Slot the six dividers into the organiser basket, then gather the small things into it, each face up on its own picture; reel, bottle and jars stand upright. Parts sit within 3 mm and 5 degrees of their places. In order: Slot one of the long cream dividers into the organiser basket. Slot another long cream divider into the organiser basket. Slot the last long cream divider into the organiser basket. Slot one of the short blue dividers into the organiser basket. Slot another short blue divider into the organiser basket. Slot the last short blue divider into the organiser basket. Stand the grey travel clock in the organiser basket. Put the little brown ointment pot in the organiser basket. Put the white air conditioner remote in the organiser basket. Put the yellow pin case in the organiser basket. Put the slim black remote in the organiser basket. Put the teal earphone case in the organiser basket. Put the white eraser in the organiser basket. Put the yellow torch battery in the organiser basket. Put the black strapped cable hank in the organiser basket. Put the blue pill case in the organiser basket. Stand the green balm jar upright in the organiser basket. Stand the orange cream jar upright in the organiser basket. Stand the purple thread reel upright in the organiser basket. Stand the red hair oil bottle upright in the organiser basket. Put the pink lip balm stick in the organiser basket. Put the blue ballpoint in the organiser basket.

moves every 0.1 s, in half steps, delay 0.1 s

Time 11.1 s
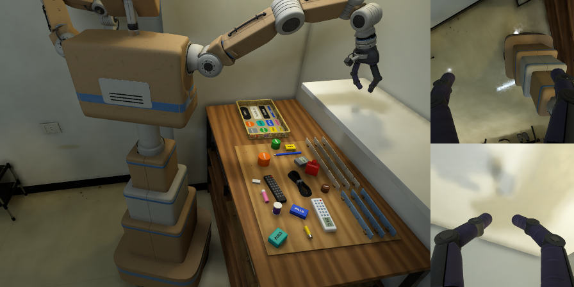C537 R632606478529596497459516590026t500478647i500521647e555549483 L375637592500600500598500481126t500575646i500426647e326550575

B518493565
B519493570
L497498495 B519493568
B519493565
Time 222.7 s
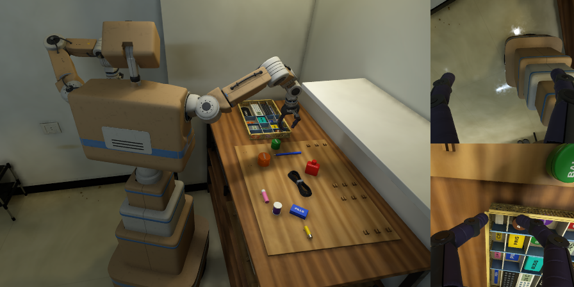C537 R595700551511599509402512484037t500473646i500526647e556604504 L372680575500600500598500480126t500575646i500426647e320603564

R478494393467500468500
R480496383468502472500
R483498379474504477500
R483500375480504484500
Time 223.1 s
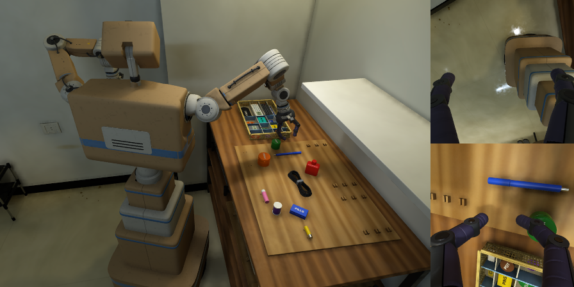C537 R592699527533593487407530479037t500473646i500527647e553596498 L372680575500600500598500480126t500575646i500426647e320603564

R483500375487504492500e501486449
R488500384492502497500e498486443
R491500391e495486436
R491500403497502504500
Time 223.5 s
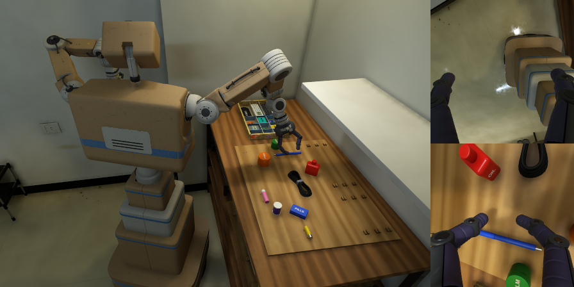C537 R590700501541589478409536478037t500473646i500527647e553593486 L372680575500600500598500480126t500575646i500426647e320603564

R491500411499502506500
R492500415503500509500
R492500417505500509500
R492500415507500509500
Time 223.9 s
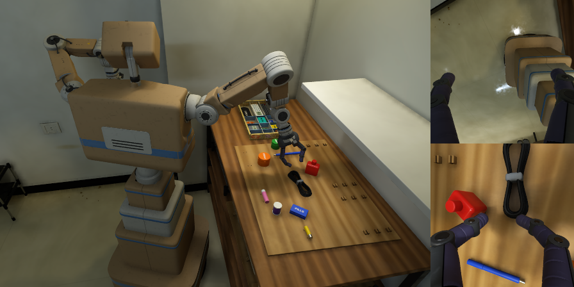C537 R589701481537590478408532478037t500473646i500527647e550590471 L372680575500600500598500480126t500575646i500426647e320603564

R493500410508500512500
R494500406508502514500
R493502399508502514500
R493502389509502516500
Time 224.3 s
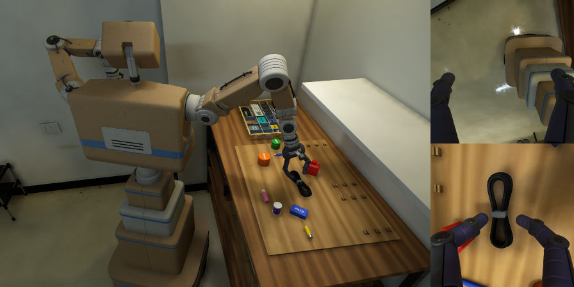C537 R588702462529594484405525480037t500473646i500527647e544587457 L372680575500600500598500480126t500575646i500426647e320603564

R492502381509502516500
R491502375511502516500
R491502375511502518500
R493504379509502518500
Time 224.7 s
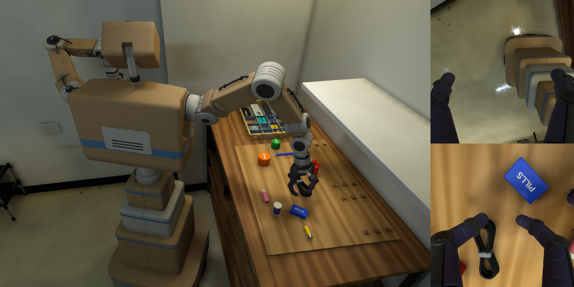C537 R587703437517598491403515483037t500473646i500527647e539590445 L372680575500600500598500480126t500575646i500426647e320603564

R493508387507502516500
R494508408506504511500
R495508426507504509500
R495508444503502509500
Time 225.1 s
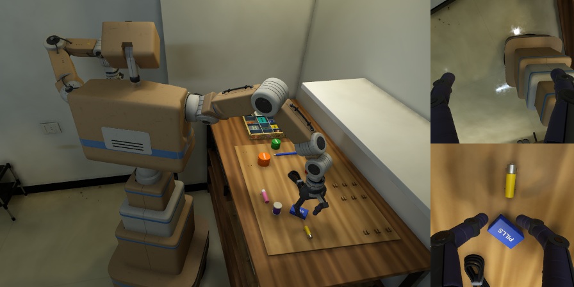C537 R587705413505600498401505485037t500473646i500527647e541599437 L372680575500600500598500480126t500575646i500426647e320603564

R495508459501500506500
R496512477
R498514489
R499508496500502500500
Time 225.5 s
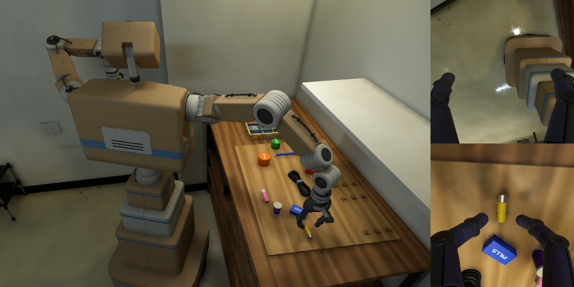C537 R586708404500600500401500486037t500473646i500527647e543606434 L372680575500600500598500480126t500575646i500426647e320603564

hold
R498498500500500500500
hold
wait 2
R500514500t500506500i500494500
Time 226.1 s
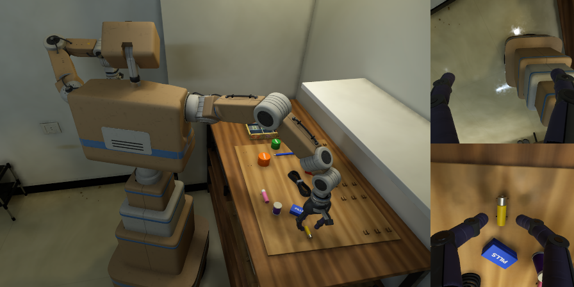C537 R586709404500600500401500486037t500473646i500527647e543608434 L372680575500600500598500480126t500575646i500426647e320603564

R500528502500498500500
R500526500i500494500
R498518500t500506500i500494500
R496508499t500505500i500494500
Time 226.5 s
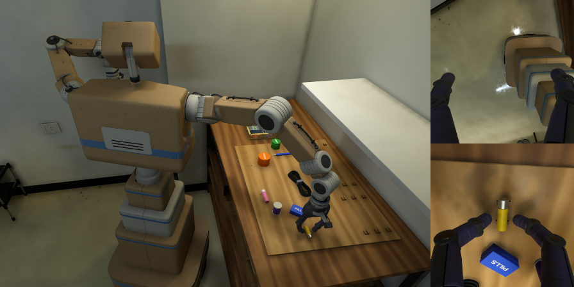C537 R586713404500600500401500485028t500478646i500522647e545611433 L372680575500600500598500480126t500575646i500426647e320603564

R498500500t500506500i500494500
Rt500506500i500494500
Rt500505500i500494500
R498500500500500498500t500506500i500494500
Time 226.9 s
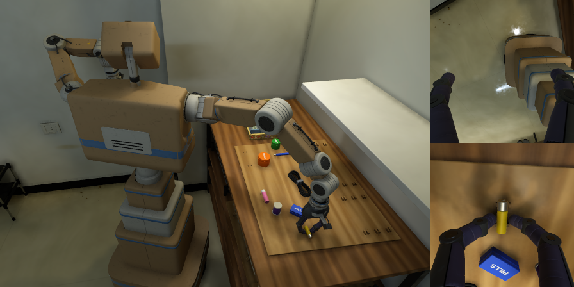C537 R586715404500600500401500485014t500485646i500516647e545612433 L372680575500600500598500480126t500575646i500426647e320603564

Rt500502499i500497499
R500500500t500504498i500492497
Rt500507496i500488494
R500498500t500509496i500486494
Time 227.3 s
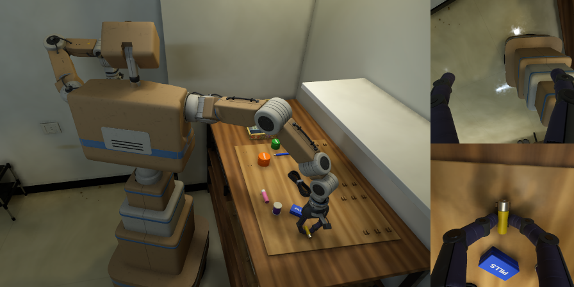C537 R586715404500600500401500486011t500487646i500514647e545612433 L372680575500600500598500480126t500575646i500426647e321603564

R498484500
R497468504498498500500
R497464518496494501500
R497468540493486503500
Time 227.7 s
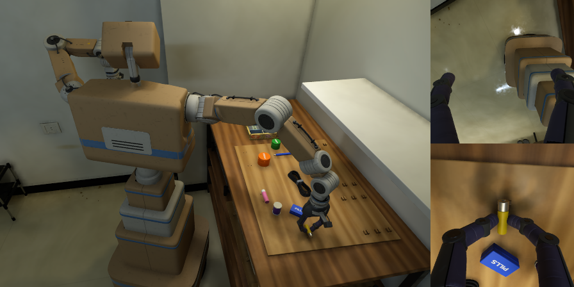C537 R586712404500600499401500485009t500488646i500513646e544609434 L372680575500600500598500480126t500575646i500426647e320603564

R499468567489478504500
R497468587485472505500
R495472601483470507500
R496476607484470507500
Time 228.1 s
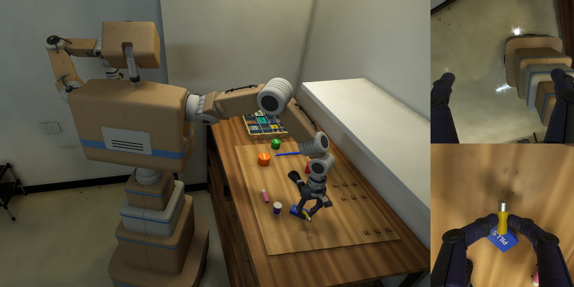C537 R586706418498600490405495470009t500488646i500513646e546598445 L372680575500600500598500480126t500575646i500426647e320603564

R493482608487478506500
R493486608492488501500e501476551
R494488606495496495500e498480536
R493492596497504491500e499486528
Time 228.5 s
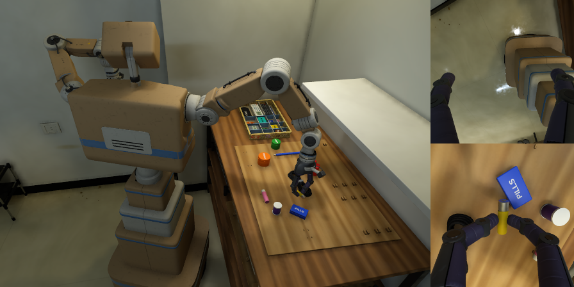C537 R585702439497598479411488456009t500488646i500513646e548590460 L372680575500600500598500480126t500575646i500426647e320603564

R493494578500508490500e500490522
R492496557503510492500
R494498532503506494500
R499498508
